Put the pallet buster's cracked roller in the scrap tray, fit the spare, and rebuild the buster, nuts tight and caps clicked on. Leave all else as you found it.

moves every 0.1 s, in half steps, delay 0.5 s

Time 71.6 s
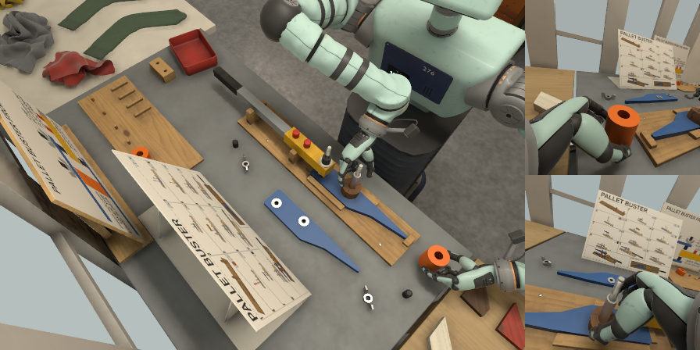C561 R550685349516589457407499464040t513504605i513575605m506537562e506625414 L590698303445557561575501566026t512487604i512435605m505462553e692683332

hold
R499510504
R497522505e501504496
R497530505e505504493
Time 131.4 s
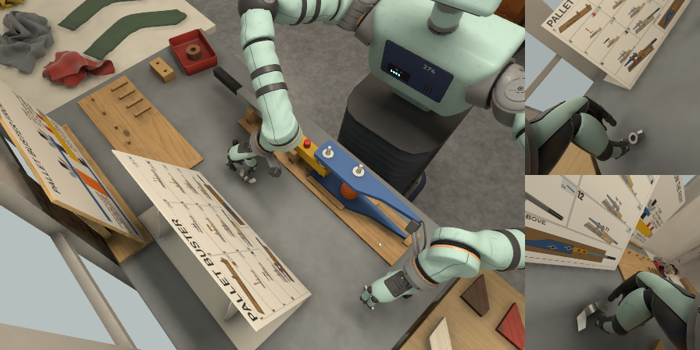C561 R482701364499600500401499516017t513518604i513560606m505536562e494627429 L554692284500600500588500548018t513482604i513439605m505463563e647659309

R504496497500466500500
R504498497498464500500
R502496498498464500500
R502496498500466500500
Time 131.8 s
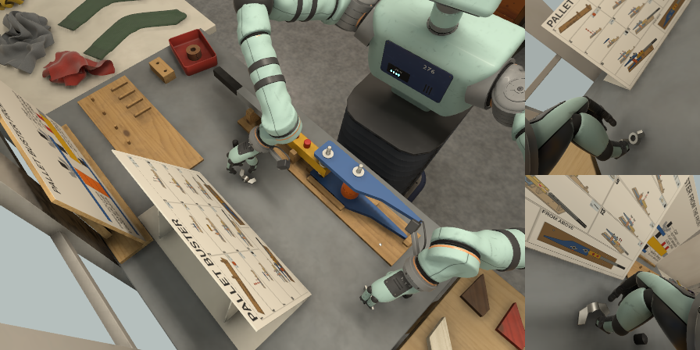C561 R482700363499600501401499489017t513518604i513560606m505536562e491627434 L554692284500600500588500548018t513482604i513439605m505463563e647659309

R504498497500466500500
R504498497500464498500
R506498497500464498500
R504498497500466500500
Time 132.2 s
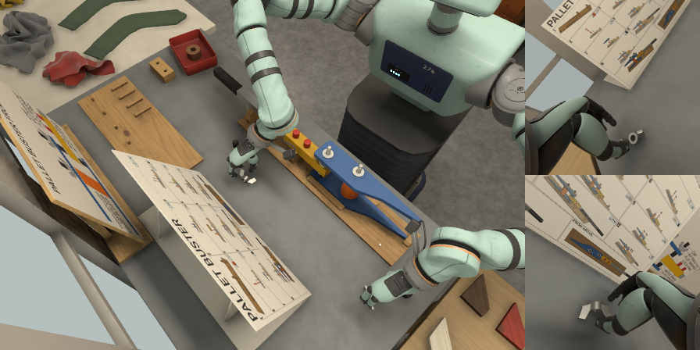C561 R482700361499600500407499463017t513518604i513560606m505536562e489628439 L554692284500600500588500548018t513482604i513439605m505463563e647659309

R504498497500466500500
R504498497500470500500
R504498499498476500500
R502498500498486498500
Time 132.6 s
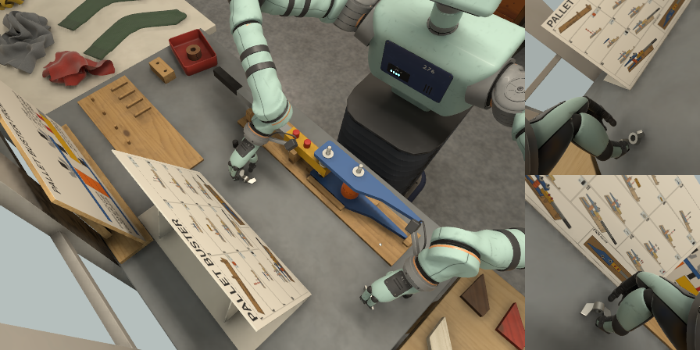C561 R483699360499600500421500439017t513518604i513560606m505536562e486629444 L554692284500600500588500548018t513482604i513439605m505463563e647659309

hold
R500498502500500500500
hold
Rt500501500
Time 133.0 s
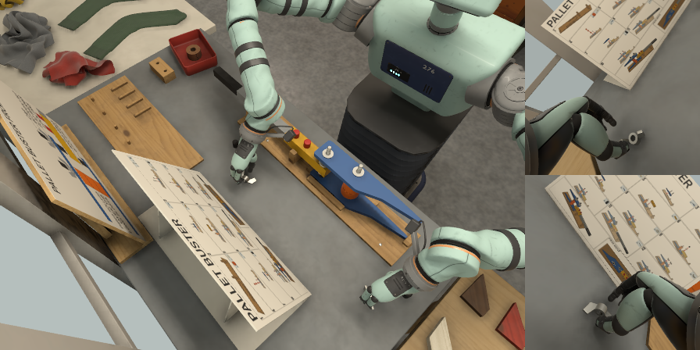C561 R484700359499600501439500421017t513518604i513560606m505536562e485631448 L554692284500600500588500548018t513482604i513439605m505463563e647659309

R503502504500498500500
R505506505
R503504504
hold
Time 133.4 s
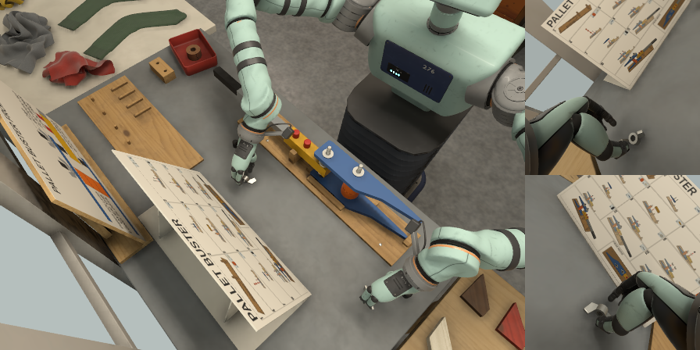C561 R484700359500600500444500417017t513518604i513560606m505536562e485632449 L554692284500600500588500548018t513482604i513439605m505463563e647659309

hold
Rt500503500i500496500
Rt500505500i500494500
Ri500494500
Rt500504500i500494500
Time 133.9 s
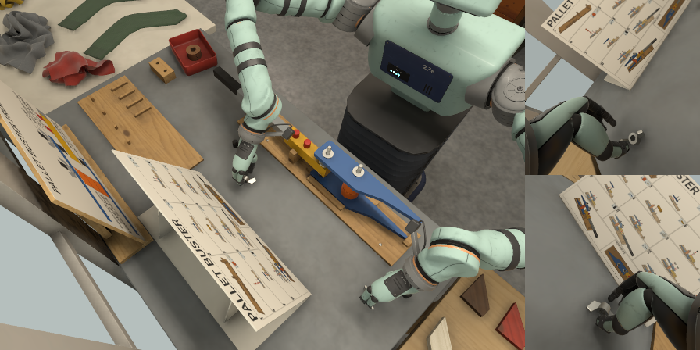C561 R484701359500600500445500417017t513519604i513560606m505536562e484632449 L554692284500600500588500548018t513482604i513439605m505463563e647659309

Rt500504500i500494500
Ri500494500
Rt500504500i501493500
Rt500504500i501493499
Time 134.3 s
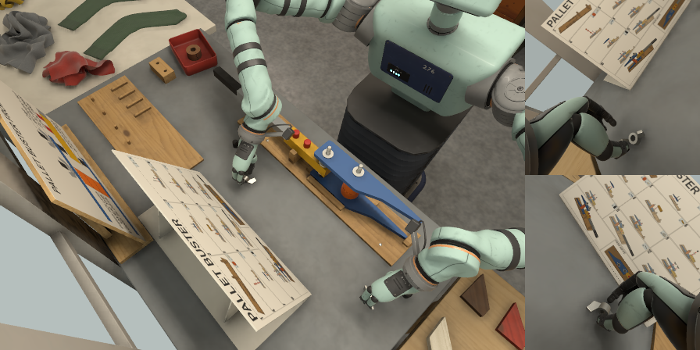C561 R484701359500600500445500417011t513522604i513556606m505536562e484632449 L554692284500600500588500548018t513482604i513439605m505463563e647659309

Rt500501500i501497499
Rt500505499i501494498
Rt501509497i502491497m500500497
Rt501510496i501490496
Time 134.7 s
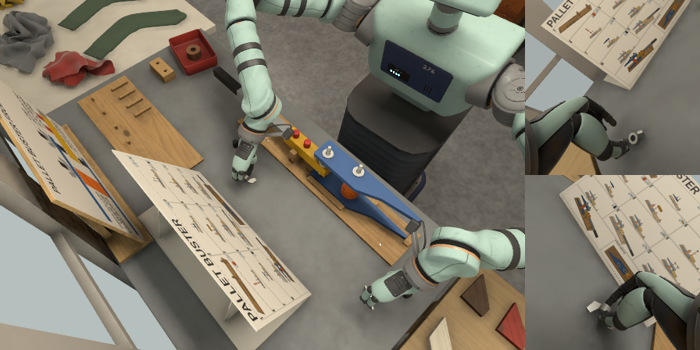C561 R484701359500600500445500417003t513527605i513549606m505537562e484632449 L554692284500600500588500548018t513482604i513439605m505463563e647659309

Rt501511496i501489496
Rm500500497
R502494502t501510498
R502484502m500500497
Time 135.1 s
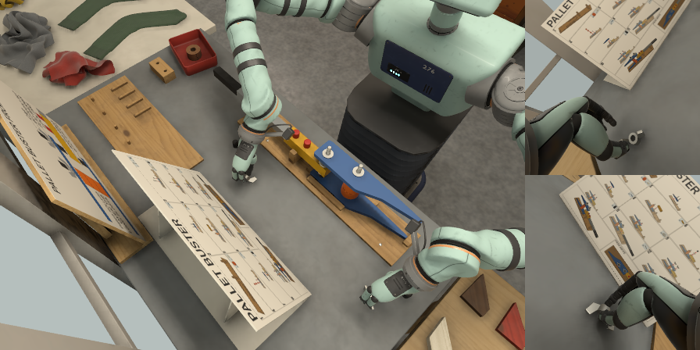C561 R484701359500600500445500417002t513527605i514547606m505537561e484632449 L554692284500600500588500548018t513482604i513439605m505463563e647659309

R501474504
R501472506501504496500m500500498
R501474506505510491500
R499482504506518485500m500500498
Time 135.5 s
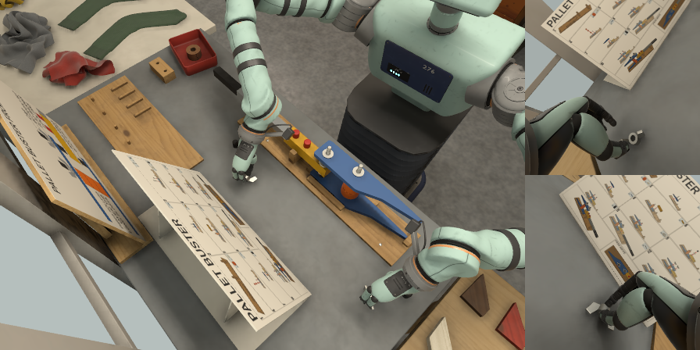C561 R484701359500600500445500417001t513528604i513546606m505537558e484632449 L553692284500600500588500548018t513482604i513439605m505463563e647659309

R498492502507524479500
R499498504509526479500
R499498504509526479500t502511497m500501498
R499496504509528479500
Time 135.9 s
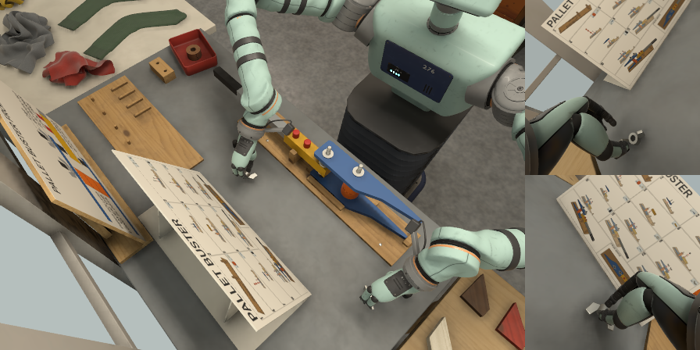C561 R484696360503600502442503419001t513527605i514546606m505537555e485630449 L554692284500600500588500548018t513482604i513439605m505463563e647659309

R499498506509528477500
R499498506509526477500
R497498505509526479500
R497500505509526479500
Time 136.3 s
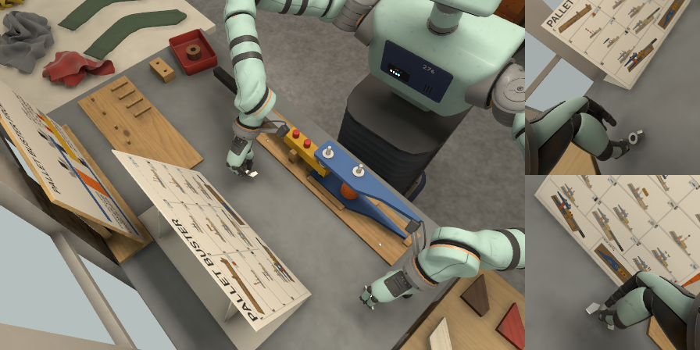C561 R484695360518598505430516430001t513527605i514546606m505537554e486629448 L553692284500600500588500548018t513482604i513439605m505463563e647659309

R499500506509526479500
R499500508509528479500
R499500508509528479500
R499500506509526477500
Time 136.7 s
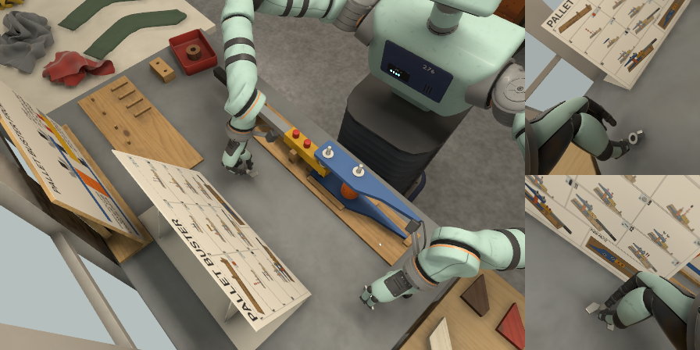C561 R484695361536593506422534448002t513528605i514546606m505538552e486631445 L554692284500600500588500548018t513482604i513439605m505463563e647659309

R499500506509526477500
R499502506509526479500
R499502506509528479500
R499502508509528479500
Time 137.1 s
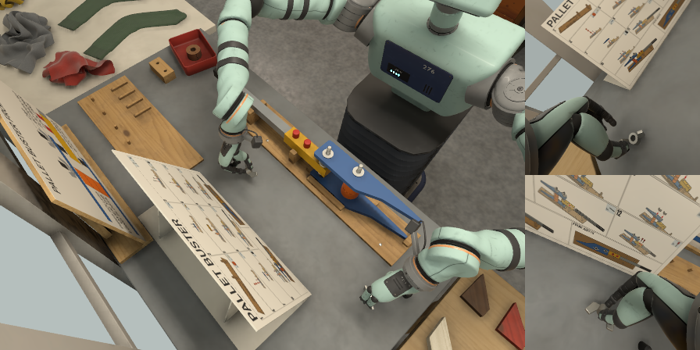C561 R484696362553585503420551468002t513528605i514546606m505538552e486632443 L554692284500600500588500548018t513482604i513439605m505463563e647659309

R499502508507526479500
R499502506507526477500
R499502506509526479500
R501504506508518485500
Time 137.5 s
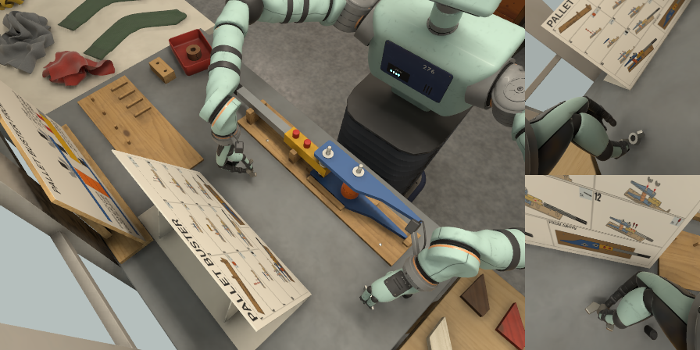C561 R484697362568573495427568490002t514528605i514546606m505538552e486636441 L554692284500600500588500548018t513482604i513439605m505463563e647659309

R501506508503510492500
R501510506501506496500
R503514506
R503514504
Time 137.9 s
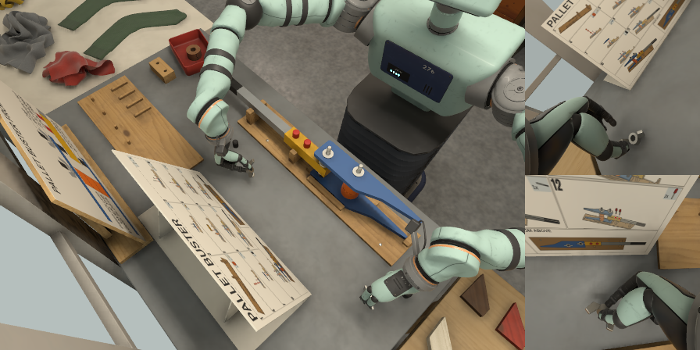C561 R484697363577562485438578507002t514528605i514546606m505538552e485638440 L554692284500600500588500548018t513482604i513439605m505463563e647659309

R500510502t500508498i501493498
R500504502t500503499i500497499
Rt500499500i500500499
Rt500498500i500501500
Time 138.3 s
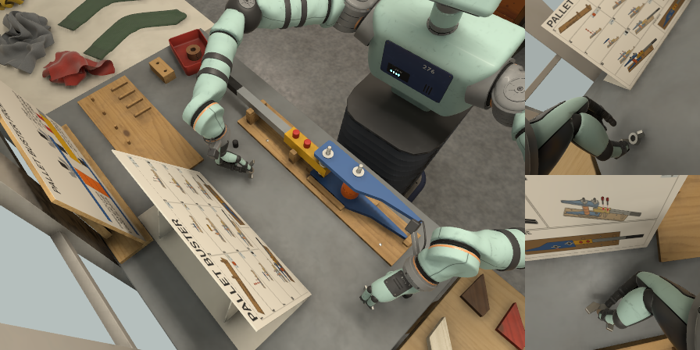C561 R484700364580558481444582514002t514528605i514546606m505538552e485641440 L554692284500600500588500548018t513482604i513439605m505463563e647659309

R501496504t500498500i500502500
hold
R500496502t500498500i499504500m500500502
Ri499505500m500497504
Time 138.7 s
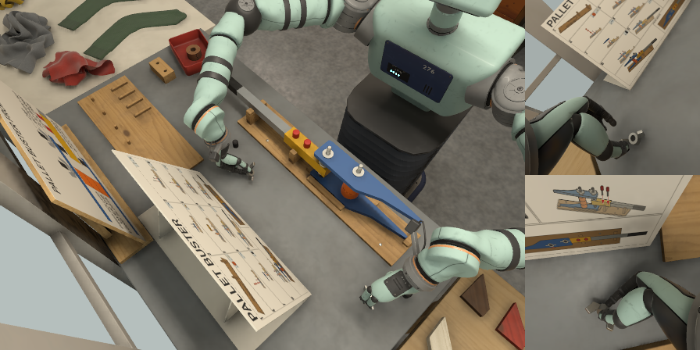C561 R484702364579558481444582514003t513527605i513547606m505538552e484642440 L553692284500600500588500548018t513482604i513439605m505463563e647659309

R500496502t500500499m500500505
Rt500501500m500498504
Rt499500500i500502500m500500505
Rt500498500i500502499m500500504
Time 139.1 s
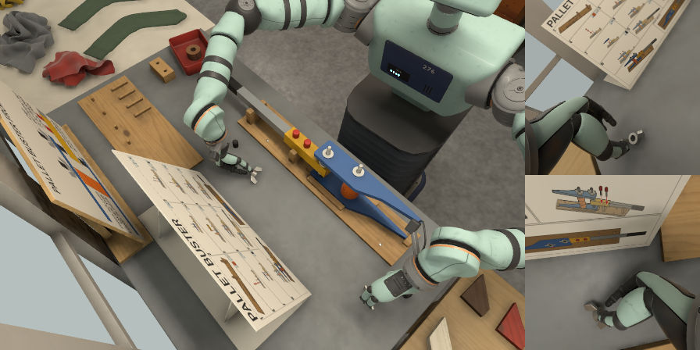C561 R484702364579558481444582514006t513525605i513549606m505538552e484642440 L554692284500600500588500548018t513482604i513439605m505463563e647659309

Rm500501503
R501496504t500499500i500502500
Rm500500501
R502496502i500502501m500500501
